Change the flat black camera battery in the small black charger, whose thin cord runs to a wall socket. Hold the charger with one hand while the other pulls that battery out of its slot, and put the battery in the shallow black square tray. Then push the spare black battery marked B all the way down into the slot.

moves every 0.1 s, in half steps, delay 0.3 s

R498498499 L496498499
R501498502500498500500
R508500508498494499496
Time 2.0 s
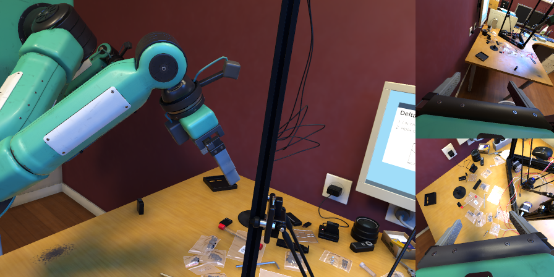C518 R511556389549583526539506408110e410569371 L437559571569547445441492420110e328591591

R521504517496486499500
R533508524491476498497 L498498501
R541510531489468499500
R546510534489466499500
R546510536489464499500
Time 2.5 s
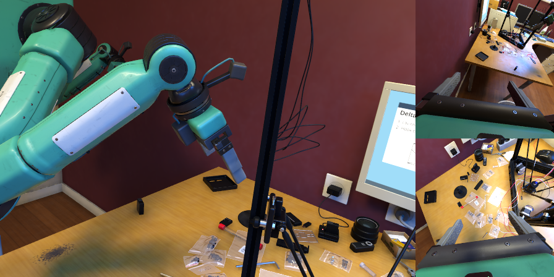C518 R514557391547584528546504411103e413568371 L437559571568547445441492420110e328591591

R544510534489464497495
R544510534489464497500
R541510531489464499497
R541510531487462499500
R540510529487464497500
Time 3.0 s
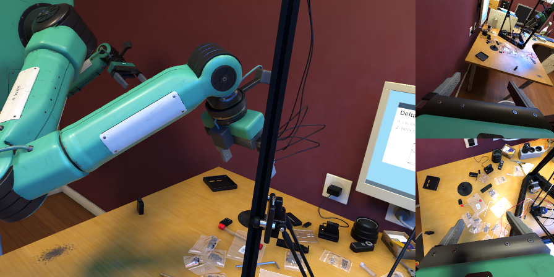C518 R527560400539586533571495430098e425563367 L437559571568547445441492420110e328591591

R539510529489464497500
R538508527489464499496
R538508527489464499500
R538508527489464497497
R536508526489464497500
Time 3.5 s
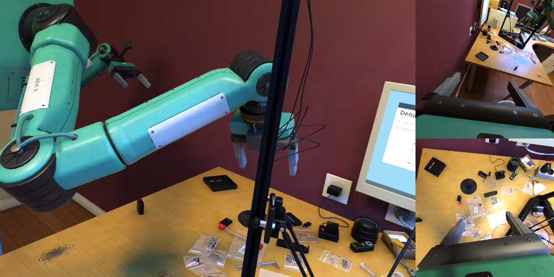C518 R538564408528589535590488458091e439556366 L437559571568547445441492420110e328591591

R536508526487464497500
R536508526487464499500
R536508526489464499495
R537508523489464497500
R537508523489464497500
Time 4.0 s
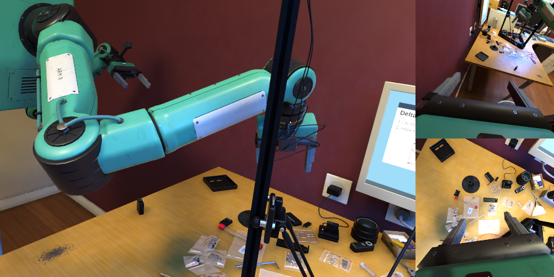C518 R549567415518593532598484492088e454548367 L437559571568547445441492420110e327591591

R538508525487464497500
R536508526487464499496
R536508526489464499500
R538508525489464497497
R539508525489462497500
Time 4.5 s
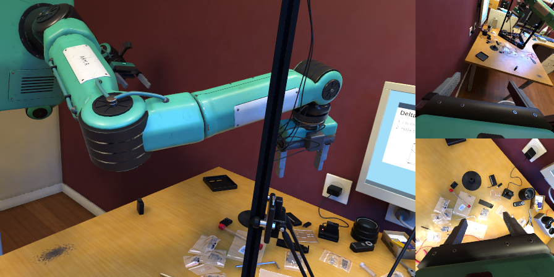C518 R559570422509596526595484526079e468538371 L437559571568547445441492420110e327591591

R540508527489464497500
R542508526489464499500
R542508526487464497495
R544508528487464497500
R545510530489464499497
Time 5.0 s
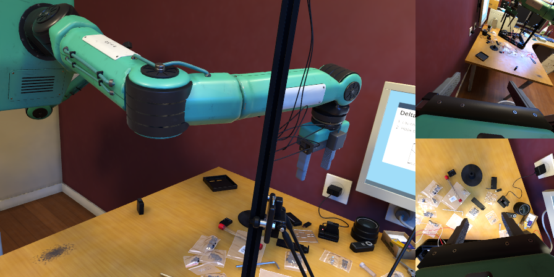C518 R570573429503598518581487557076e482527378 L437559571568547445441492420110e327591591

R547510529489464499500
R549510529489464497497e556424581
R546508527489466497500e554426589
R546506525489468497500e550436597
R537504522491474498500e538460585
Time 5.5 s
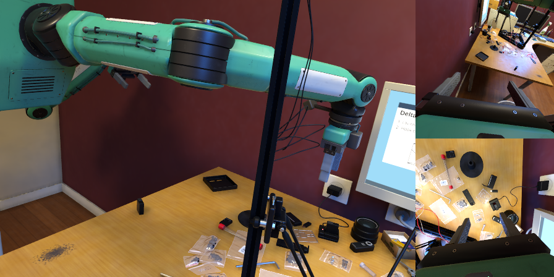C518 R583576436499600508557494582065e497510392 L437559571568547445441492420110e327591591

R525502516496482499500e525478564
R512500507498492499500 L498498499
hold
hold
hold
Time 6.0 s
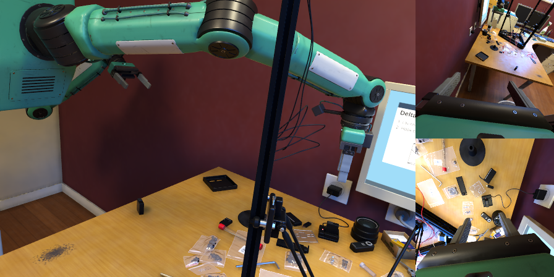C518 R593579442500600500537500593065e508496412 L437559571568547445441491420110e327591591

hold
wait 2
R494494500
hold
hold
R496496499500498500500
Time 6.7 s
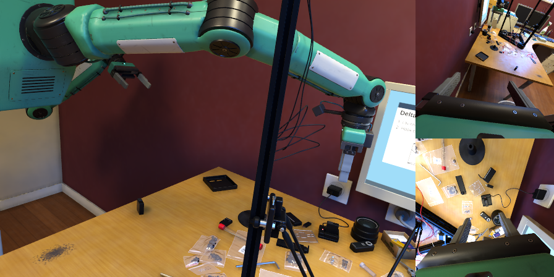C518 R593579442500600500537500593065e508496413 L437559571568547445441492420110e327591591

hold
hold
R496502501 L496504499
R496514501e502518506 L496516499e502518499
R496528501e501536504 L498532501e504534501
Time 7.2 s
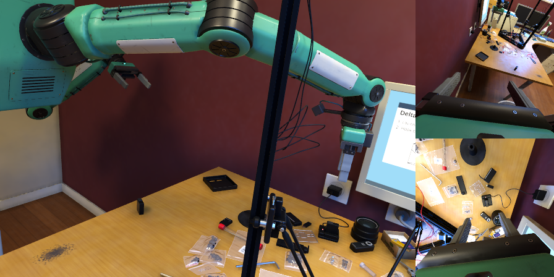C518 R593578442500600500536500593065e508496413 L437559571568547445441492420110e327591591

R496542499e501546504 L498544501e504546499
R498552499e504548509 L498552501e497546497
R498548499e504544509 L498548499e497544497
R496540499e504542507 L498544499e500542500
R496534501e501542504 L498538499e502542501
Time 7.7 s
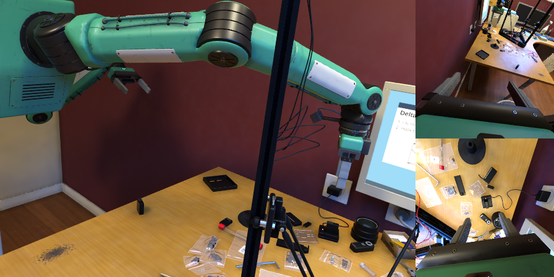C518 R593585442500600500536500593065e508502413 L437565571568547445441492420110e327597591

R496536501e501544504 L496538501e502542501
R498540499e503544505 L496542501e502542499
R498538499e502542506 L498540501e502542499
R498536501e502540506 L498538499e504540501
R496536501e502542506 L498538499e504542501
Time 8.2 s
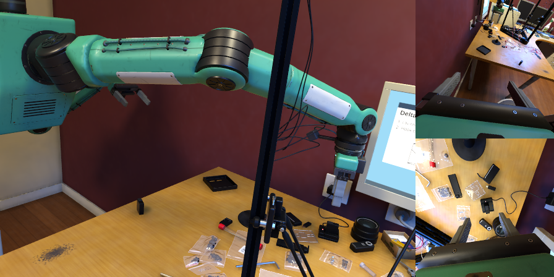C518 R593597442500600500536500593065e508513413 L437577571569547445441492420110e327608591

R496536499e501542504 L498538501e505542503
R498526499e501540502 L498528501e508538506
R498512499 L498514499e507522504
L496502499
hold
